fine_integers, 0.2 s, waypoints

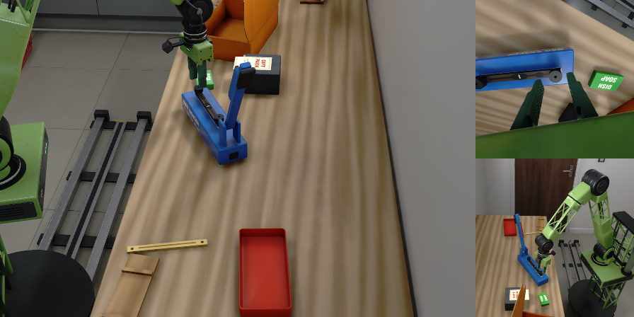R 651 110 107, 0 0 -100, -37 93 0, 43. Base. Camera 502 -1469 1088, 13 77 -62, 98 -17 -2
65089,10971,10689,5914,-30831,-10,4255,0,0,0

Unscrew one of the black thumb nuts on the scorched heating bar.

65091,11112,10089,5920,-30831,-11,3654,7,11,2
